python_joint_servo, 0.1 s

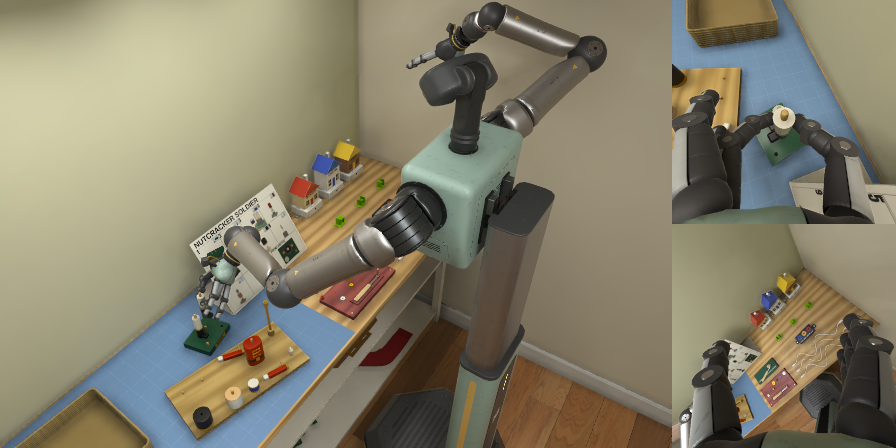R joints 48 124 -11 129 -71 20 -100, 403 -482 628, 63 -11 -77, -58 -73 -36, 126, tips 0 -75 145, 23 74 147, 0 74 147, -23 74 147. L joints 44 29 -46 67 -56 -92 -120, 658 406 169, 26 72 -64, 94 -34 0, 15, tips 0 17 144, 23 -78 145, 0 -16 146, -23 -78 145. Torso joints 935. Base. Camera -372 1019 1366, 48 -60 -64, -80 -60 -4
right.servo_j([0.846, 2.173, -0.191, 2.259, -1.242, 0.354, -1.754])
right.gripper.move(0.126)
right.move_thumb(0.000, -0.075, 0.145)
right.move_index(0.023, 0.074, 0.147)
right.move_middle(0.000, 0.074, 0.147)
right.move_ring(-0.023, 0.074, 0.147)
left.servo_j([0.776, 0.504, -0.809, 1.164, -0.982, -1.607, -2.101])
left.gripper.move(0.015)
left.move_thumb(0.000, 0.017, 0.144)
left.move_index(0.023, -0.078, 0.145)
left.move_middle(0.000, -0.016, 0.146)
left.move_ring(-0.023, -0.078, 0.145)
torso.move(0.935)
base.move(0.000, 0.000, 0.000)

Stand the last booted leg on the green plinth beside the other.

right.servo_j([0.850, 2.174, -0.193, 2.260, -1.243, 0.356, -1.754])
left.servo_j([0.822, 0.488, -0.961, 1.054, -0.885, -1.512, -2.075])
left.gripper.move(0.001)
left.move_thumb(0.000, -0.011, 0.128)
left.move_index(0.023, -0.079, 0.145)
left.move_middle(0.000, 0.028, 0.117)
left.move_ring(-0.023, -0.079, 0.145)
